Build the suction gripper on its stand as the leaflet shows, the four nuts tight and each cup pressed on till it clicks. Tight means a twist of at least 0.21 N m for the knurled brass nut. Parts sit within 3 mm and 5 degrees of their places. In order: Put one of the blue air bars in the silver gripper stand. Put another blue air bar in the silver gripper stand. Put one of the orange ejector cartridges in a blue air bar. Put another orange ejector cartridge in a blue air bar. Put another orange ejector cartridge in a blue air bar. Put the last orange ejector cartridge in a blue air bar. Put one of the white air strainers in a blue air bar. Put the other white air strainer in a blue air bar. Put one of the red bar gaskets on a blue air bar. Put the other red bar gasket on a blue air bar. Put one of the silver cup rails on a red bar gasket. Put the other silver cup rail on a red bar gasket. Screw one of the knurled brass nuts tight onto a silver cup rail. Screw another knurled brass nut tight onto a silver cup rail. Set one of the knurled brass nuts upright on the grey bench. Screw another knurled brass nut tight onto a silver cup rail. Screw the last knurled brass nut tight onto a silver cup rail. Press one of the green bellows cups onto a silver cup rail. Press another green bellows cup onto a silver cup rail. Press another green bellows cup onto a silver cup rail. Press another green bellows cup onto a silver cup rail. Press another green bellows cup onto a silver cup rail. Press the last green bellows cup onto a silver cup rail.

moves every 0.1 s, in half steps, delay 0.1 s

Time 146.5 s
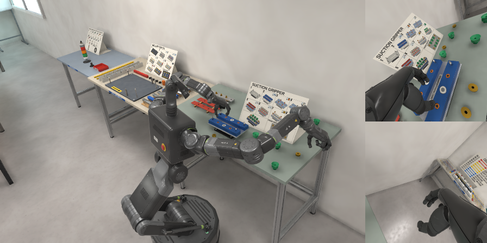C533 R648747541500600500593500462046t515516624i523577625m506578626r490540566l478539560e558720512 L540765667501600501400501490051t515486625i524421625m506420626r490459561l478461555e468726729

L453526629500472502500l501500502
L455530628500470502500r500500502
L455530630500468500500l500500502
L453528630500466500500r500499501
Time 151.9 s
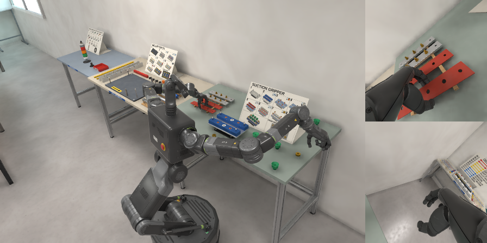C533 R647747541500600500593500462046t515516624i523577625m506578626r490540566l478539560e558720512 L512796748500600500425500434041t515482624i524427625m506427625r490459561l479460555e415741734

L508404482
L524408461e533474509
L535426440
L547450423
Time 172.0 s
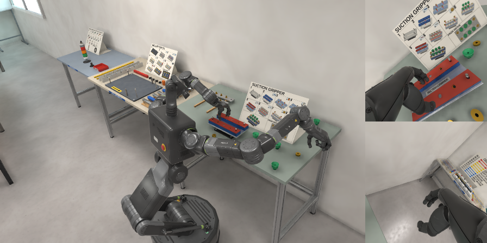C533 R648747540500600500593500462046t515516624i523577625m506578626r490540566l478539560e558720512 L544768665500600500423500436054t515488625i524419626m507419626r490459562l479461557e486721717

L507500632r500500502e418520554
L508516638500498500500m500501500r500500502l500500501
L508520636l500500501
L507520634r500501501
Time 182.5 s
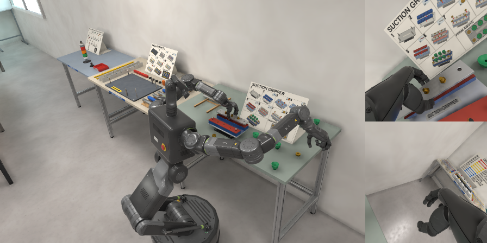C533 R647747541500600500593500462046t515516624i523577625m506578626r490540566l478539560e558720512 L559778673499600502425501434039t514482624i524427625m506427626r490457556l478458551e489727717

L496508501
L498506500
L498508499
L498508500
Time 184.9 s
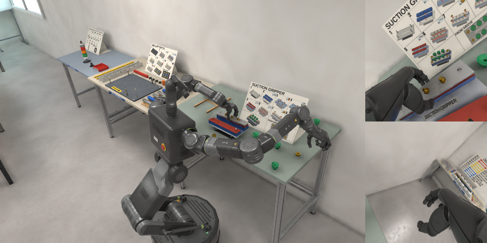C533 R647747541500600500593500462046t515516624i523577625m506578626r490540566l478539560e558720512 L559780673502600499424501435040t514482624i524427625m506427626r490457556l478458551e487729718

hold
L496498499500498498500
L496498499
L496502499
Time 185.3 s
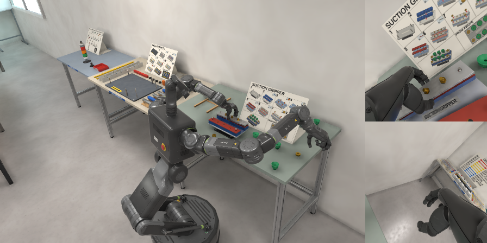C533 R648747541500600500593500462046t515516624i523577625m506578626r490540566l478539560e558720512 L559781673503600499425501434040t514482624i524427625m506427626r490457556l478458551e487729718

L498504500
hold
hold
L496496501t501487498
Lt501494499i500503499m500504499
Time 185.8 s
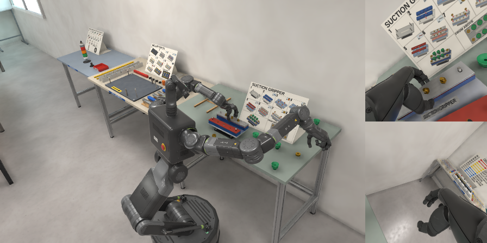C533 R647747541500600500593500462046t515516624i523577625m506578626r490540566l478539560e558720512 L559782673503600499425501434040t514482624i524427625m506427626r490457556l478458551e487730718

L496492501t500501500i500499500m500499500
L498490500
L498488500t500501500i500498500m500498500
L498484500t500502500i500498500m500498500
L496478501t500503500i500496500m500497500
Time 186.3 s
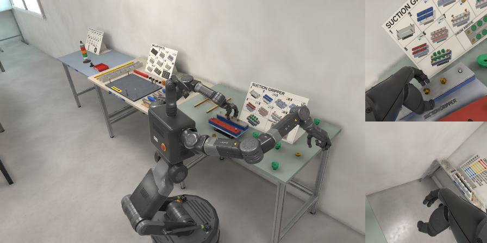C533 R647747541500600500593500462046t515516624i523577625m506578626r490540566l478539560e558720512 L559780673503600499425502434043t514484624i524426625m506426626r490457556l478458551e487729718

L496460501t500505500i500494500m500494500r500501502l500501501e497470497
L496442507t501503500r500502506l501502505e493464498
L490432535t501501500r500501504l500502504
L482440570500500502500r500501507l501501506
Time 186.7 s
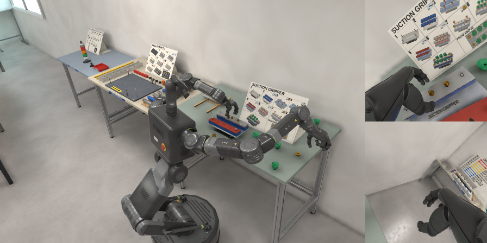C533 R648747541500600500593500462046t515516624i523577625m506578626r490540566l478539560e558720512 L559773674503600499425502434053t514488624i524420625m506420626r490458558l478459552e486724718

L477468602
L473498620r500501505l501500504
L472518624r500500502e419520546
L472524622502500501500r500500501
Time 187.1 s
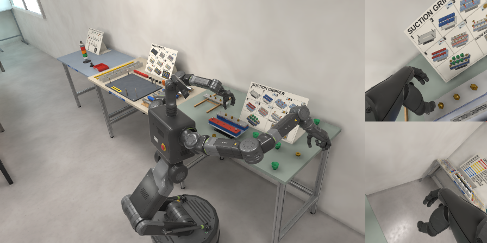C533 R647747541500600500593500463046t515516624i523577625m506578626r490540566l478539560e558720512 L555766692502600499425501434053t515487624i524419625m506419626r490460565l479461558e473724727

L472524622
L472524624
L472524624500498500500e437518519
L472524624
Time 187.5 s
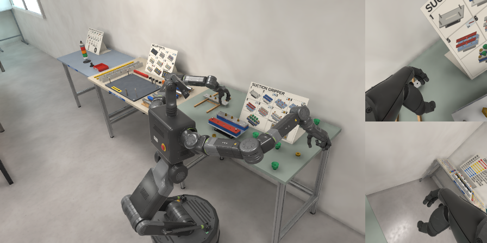C533 R647747541500600500593500462046t515516624i523577625m506578626r490540566l478539560e558721512 L550771718501600500425501434053t515487624i524419625m506419626r490460566l479461559e457729734

L472522624
L470526624502500501500
L472524622
L473524620
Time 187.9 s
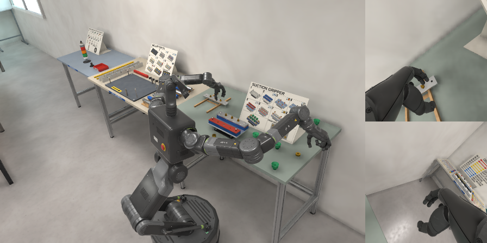C533 R647747541500600500593500462046t515516624i523577625m506578626r490540566l478539560e558720512 L545777743500600500425500434053t515487624i524419625m506419626r490460566l479461559e447733736

L474522607e482508502
L479522591
L483522566
L488522544
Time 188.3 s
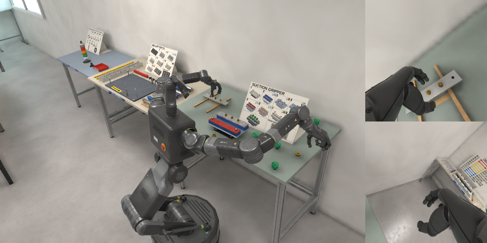C533 R647747541500600500593500462046t515516624i523577625m506578626r490540566l478539560e558721512 L540782766500600500425500434053t515487624i524419625m506419626r490460566l479461559e443736737

L493518522
L498514507
L498510500
L498506499
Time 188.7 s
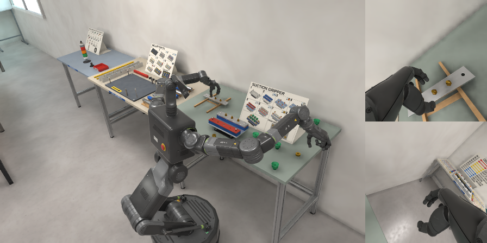C533 R647747541500600500593500463046t515516624i523577625m506578626r490540566l478539560e558721512 L538786772500600500425500434053t515487624i524419625m506419626r490460566l479461559e443738737

hold
hold
hold
L501502498
L505508497498500500500
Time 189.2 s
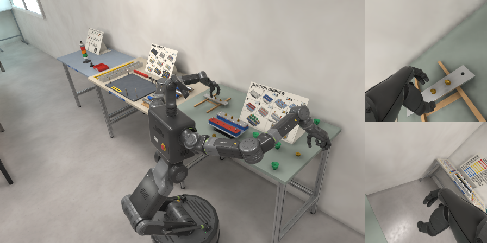C533 R647747541500600500593500462046t515516624i523577625m506578626r490540566l478539560e558721512 L538787772500600500425500433053t515487624i524419625m506419626r490460566l479461559e443738737

L503518497
L500528498
L498534499
L496532501
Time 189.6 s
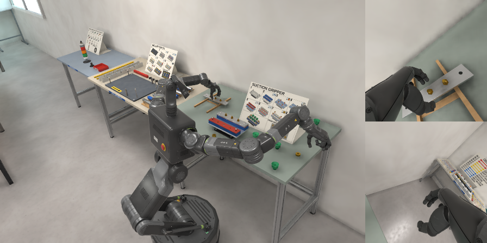C533 R647747541500600500593500462046t515516624i523577625m506578626r490540566l478539560e558721512 L539792771500600499425499434053t515487624i524419625m506419626r490460566l479461559e444740737

L498522500
L498512500
L498504499
L498500499
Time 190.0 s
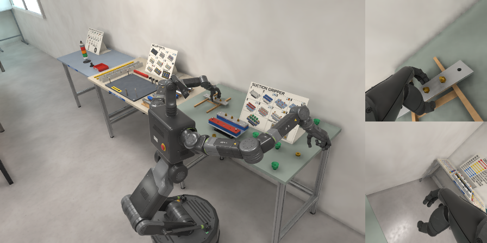C533 R647747541500600500593500463046t515516624i523577625m506578626r490540566l478539560e558721512 L539797771500600500425500433053t515487624i524419625m506419626r490460566l479461559e444742737

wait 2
Lt500495500i500505500m500506499
hold
Lt500495500i500505500
Lt500496500i500505500m501500500
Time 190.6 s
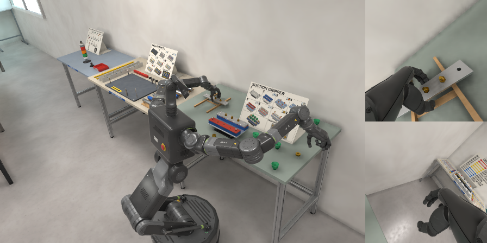C533 R647747541500600500593500462046t515516624i523577625m506578626r490540566l478539560e558721512 L539797771500600500425500433047t515484624i524423625m506423625r490460566l479461559e444742737

Lt500496500i500505500m500499500
Lt500496500i500499500
Lt500499500i499501500m500501500
Lt501495499i499504499m500504499r500500499l500500499
Lt501490498i499507499m500506499r500500497l500500497
Lt501488498i499508499m500506499
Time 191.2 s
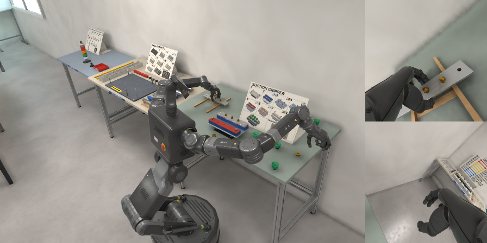C533 R647747541500600500593500462046t515516624i523577625m506578626r490540566l478539560e558721512 L539797771500600500425500433041t515480624i524425625m506424625r490460565l479461559e444742737

Lt501488498m500506499r500500497
Li500508499r500500497l501499498
Ll501499498
Lr500500497l501499498
Lr500499497l500500498
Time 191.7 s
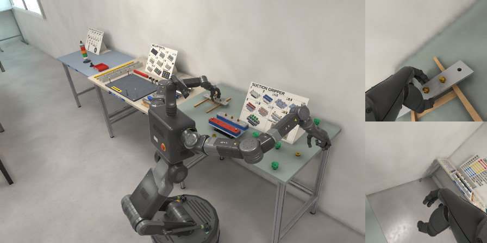C533 R647747541500600500593500462046t515516624i523577625m506578626r490540566l478539560e558721512 L539797771500600500425500433040t515480624i524426625m507425625r490460561l479460555e444742737

hold
Lr500499497l500500498
hold
hold
L499468496r500499499l500499499
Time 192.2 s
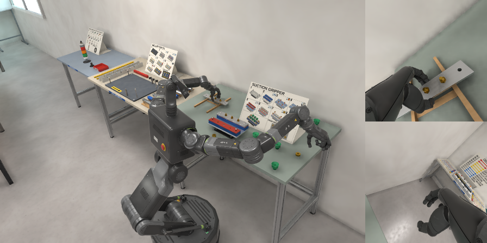C533 R647747541500600500593500462046t515516624i523577625m506578626r490540566l478539560e558721512 L539797771500600500425500433040t515480624i524426625m507425625r490459557l479460552e444742737

L499438486e498474500
L500420457e490468500
L498426424e490472500
L501442403e494476499
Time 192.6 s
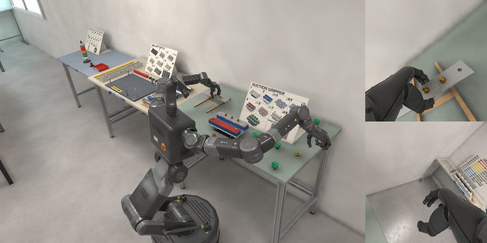C533 R647747541500600500593500462046t515516624i523577625m506578626r490540566l478539560e558720512 L539786765500600500425500433040t515480624i524426625m507425625r490458556l478459551e443738737

L505456392
L504468388
L504470386
L504470386
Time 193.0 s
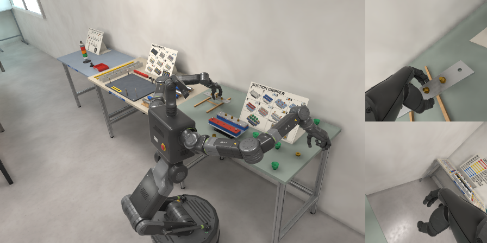C533 R647747541500600500593500462046t515516624i523577625m506578626r490540566l478539560e558720512 L540778743500600500425500433040t515480624i524426625m507425625r490458556l478459551e442734737

L502470387e534478494
L502470387e537476493
L502470388e551474488
L504470388e558472484
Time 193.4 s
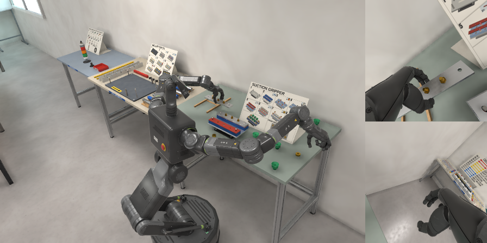C533 R647747541500600500593500462046t515516624i523577625m506578626r490540566l478539560e558721512 L541772720500600500425500433040t515480624i524426625m507425625r490458556l478459551e448730736

L504470386
L502470387
L500472389
L501470391
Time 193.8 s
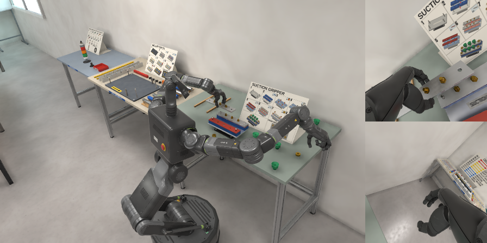C533 R648747541500600500593500462046t515516624i523577625m506578626r490540566l478539560e558720512 L542767697500600500425500433040t515480624i524426625m507425625r490458556l478459551e460725732

L502472387e578464457
L502474387e581462450
L500480389e577466443
L501502401e573482444
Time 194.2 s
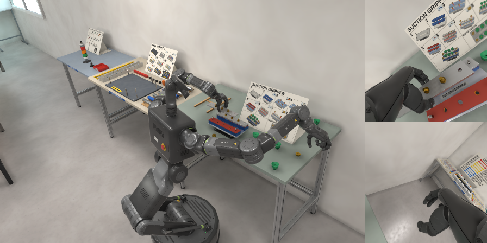C533 R648747541500600500593500462046t515516624i523577625m506578626r490540566l478539560e558720512 L543762673500600500425500433040t515480624i524426625m507425625r490458556l478459551e476718723

L501526418
L499544451
L498550482498502500500
L496536499
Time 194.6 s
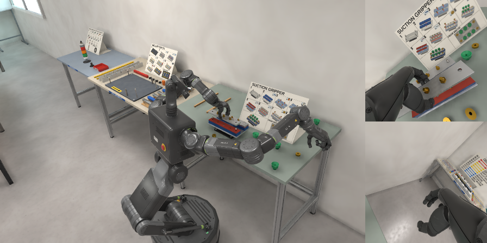C533 R648747541500600500593500462046t515516624i523577625m506578626r490540566l478539560e558720512 L543769659500600500425500433040t515480624i524426625m507425625r490458556l478459551e489717714

L497520503
L498508500
L498504500
hold
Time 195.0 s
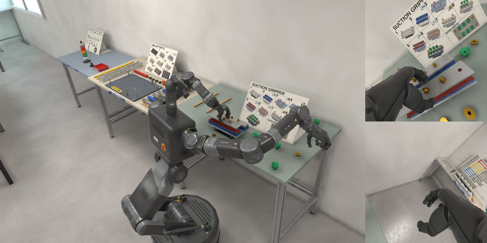C533 R647747541500600500593500463046t515516624i523577625m506578626r490540566l478539560e558720512 L543773659500600499425499434040t515480624i524426625m507425625r490458556l478459551e490721714

hold
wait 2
L496498501
L496498501502498500500
L494498501504496501500
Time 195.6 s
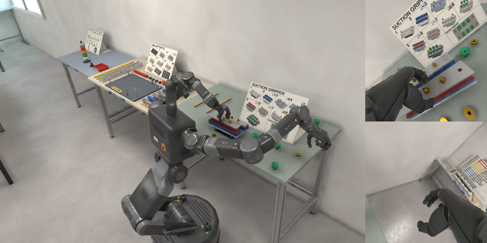C533 R647747541500600500593500462046t515516624i523577625m506578626r490540566l478539560e558720512 L543774659500600499425499434040t515480624i524426625m507425625r490458556l478459551e490721714

L496498501
L496500501
L498502500
L496504501
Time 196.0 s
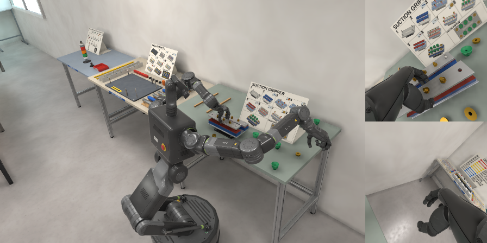C533 R648747541500600500593500462046t515516624i523577625m506578626r490540566l478539560e558720512 L543774659499600501426500433040t515480624i524426625m507425625r490458556l478459551e491721713

L498506500
L498506500
L498504500
hold
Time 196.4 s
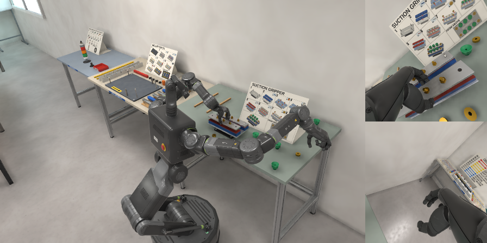C533 R647747541500600500593500462046t515516624i523577625m506578626r490540566l478539560e558720512 L543776659499600501426500433040t515480624i524426625m507425625r490458556l478459551e491722713

L496498501
hold
hold
hold
L496500501500498498500
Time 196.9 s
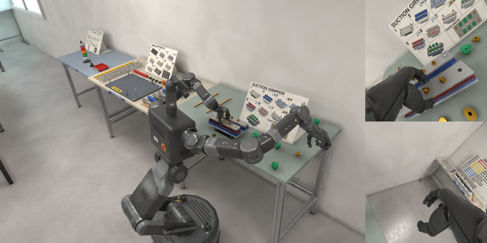C533 R647747541500600500593500463046t515516624i523577625m506578626r490540566l478539560e558720512 L543777659499600501426500433040t515480624i524426625m507425625r490458556l478459551e491723713

L498502500
L498506500
L498508500
L496508501
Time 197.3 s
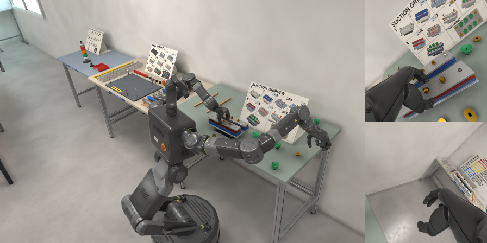C533 R647747541500600500593500462046t515516624i523577625m506578626r490540566l478539560e558720512 L543778659500600501427501432040t515480624i524426625m507425625r490458556l478459551e491723713

L496506501
L496506501
L498508500
L498506500
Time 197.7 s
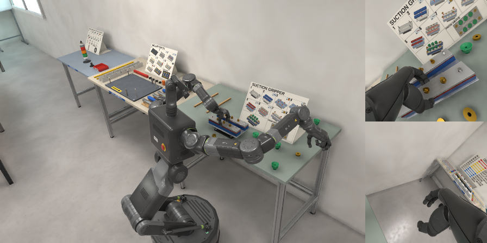C533 R647747541500600500593500462046t515516624i523577625m506578626r490540566l478539560e558720512 L543780659500600501427501432040t515480624i524426625m507425625r490458556l478459551e492725714

hold
hold
hold
R488488517500498500500i500501500 L496494499i499506499m499505499r500499499
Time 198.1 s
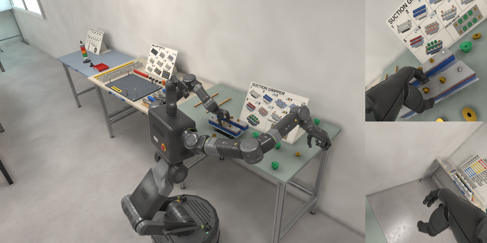C533 R648747541500600500593500462046t515516624i523577625m506578626r490540566l478539560e558720512 L543781659500600501427501432040t515480624i524426625m507425625r490458556l478459551e492726714

R480486538500494500500 L496492501t501495499i500503499m500502499e500490498
R469502569500484500500 L496490501t500501500i500499500m500499500r500501500
R459528588500474500500 L498488500r500501500
R454546599500464500500 L498484500t500502500i500498500m500498500
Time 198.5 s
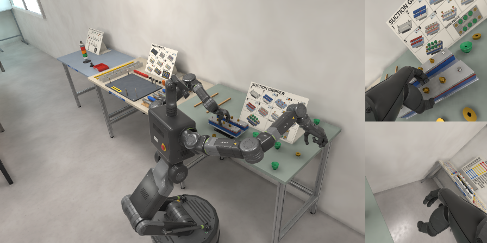C533 R644746548500600500595500467046t515516624i523577625m506578626r490540566l478539560e558720513 L543781659500600501427501432041t515481624i524425625m507425625r490457556l478459551e492724713

R453552604500458500500e501512498 L499478502t500502500i500498500m500498500
R451554606500454500500e502506501 L498458509t500504500i500496500m500496500r500500501
R451552606502450500500 L499440523500502500500t500505500i500495500m500496500r500500503l501502503
R451552606502448500500 L505436563r500501503l501502505
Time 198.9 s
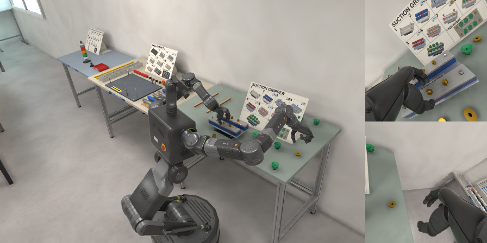C533 R635757569500600499600500495046t515516624i523577625m506578626r490540566l478539560e559723512 L543776660500600501427501432046t515484624i524423625m507422625r490458556l478459551e491722714

R452554608500446502500 L512446602498504500500i499498500r500501507l500501504
R452554608500444500500 L517460630498504500500r499500504l500501502e414502560
R452554608502444500500 L517470638500506498500r500500503l500500502e412504552
R453554606502448500500 L517474638500506498500r500500502
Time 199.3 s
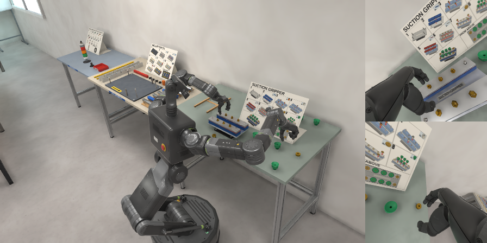C533 R626769591500600499594500533046t515516624i523577625m506578626r490540566l478539560e562725516 L546765678499600500425500434053t515487624i524419625m507419625r490459562l478460556e477720723

R453554604502450501500e528504547 L517472638500506498500r500500502
R454552601500454500500e527500553 L517476638502506500500r500500502l500500502
R458550599502460500500 L517476638502506500500r500500502
R461546585502468500500 L515478632500506500500
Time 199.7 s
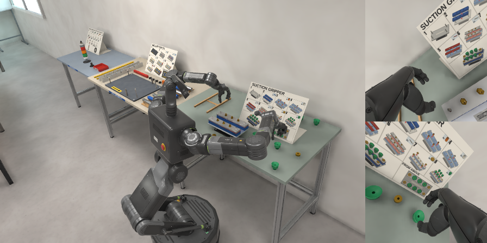C533 R616780613500600499577500564046t515516624i523577625m506578626r490540566l478539560e567726525 L550760706500600500422500437053t515487624i523419625m507419625r490459564l478461557e462722731

R468540571502476500500 L513476624500504498500r500501501l501500501
R479534548500484500500 L511480608501504498500
R485530530500492500500 L510482586
R493516512 L505488546
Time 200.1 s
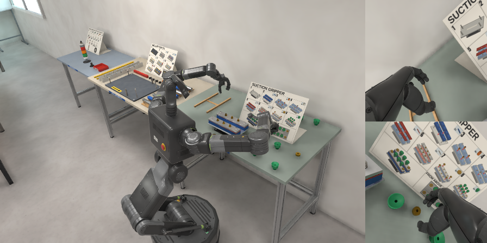C533 R610790628500600499563501577046t515516624i523577625m506578626r490540566l478539560e571729535 L553756733500600499420499440053t515487624i523419625m507419625r490460566l479461559e457724733

R497506503 L499494515
R500498498502500500500
hold
hold
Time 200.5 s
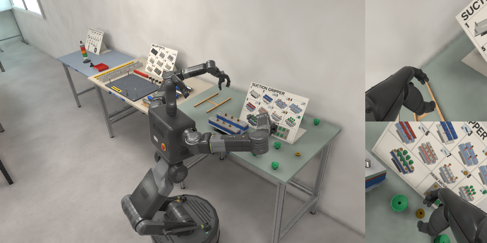C533 R609792630500600500562500578046t515516624i523577625m506578626r490540566l478539560e572730536 L554754739500600500420500441053t515487624i523419625m507419625r490460566l479461559e457725733

hold
hold
L500498498
R499498496 L499498496
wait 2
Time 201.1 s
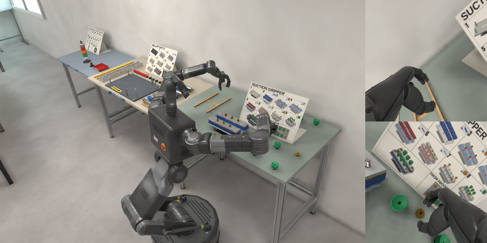C533 R609792630500600500562500578046t515516624i523577625m506578626r490540566l478539560e572730536 L554755739500600500420500440053t515487624i523419625m507419625r490460566l479461559e457725733

hold
R500510498t500504500i500496500m500494499
R502522500
R501528498t500504500i500496500e504508509
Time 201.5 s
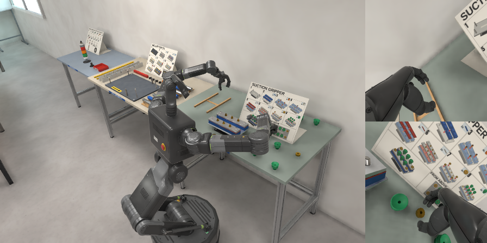C533 R609794630500600500562500578042t515518624i523576625m506575625r490540566l478539560e572730536 L554755739500600500420500440053t515487624i523419625m507419625r490460566l479461559e457725733

R500522500t500504500i500496500m500495500e501502506 Le500492500
R498514500i500496500
R498506499t500503500i500496500m500496500
Rt500503500i500496500m500495500 L498500499
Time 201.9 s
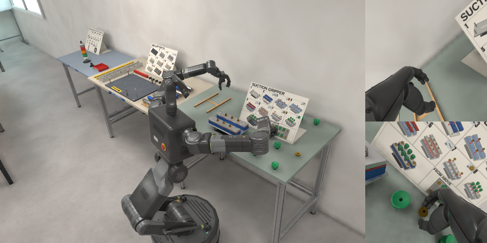C533 R610798630500600500562500578033t515522624i523571625m506569625r490540566l478539560e572731537 L554754739500600500420500441053t515487624i523419625m507419625r490460566l479461559e457724733

Rt500503500i500496500
R498498500t500503500i500496500m500496500
Rt500503500i500496500m500495500
Rt500503500i500496500
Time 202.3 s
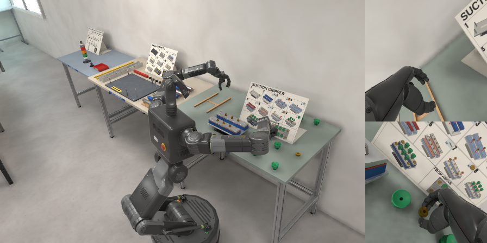C533 R610799630500600500562500578025t515525624i523566625m506564625r490540566l478539560e572731537 L554755739500600500420500440053t515487624i523419625m507419625r490460566l479461559e457724733

Rt500499500i500495500m500495500
Rt500502500i500499500m500499500
Rt500507499i500498499m500498499r500500498l501500498
R498494499t501512498m500498498r500500497
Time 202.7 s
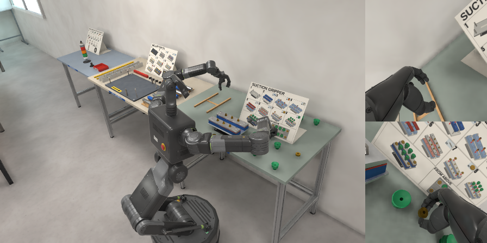C533 R610799630500600500562500578023t515524624i524564626m506561626r490540566l478539560e572731537 L554755738500600500420500440053t515487624i523419625m507419625r490460566l479461559e457724733

R498468499i499497499l501500497
R500436500t500510498i499494499m500495498r500500497
R499406502500498500500m500494498r500500497l501500497
R493390504500496500500e494458499
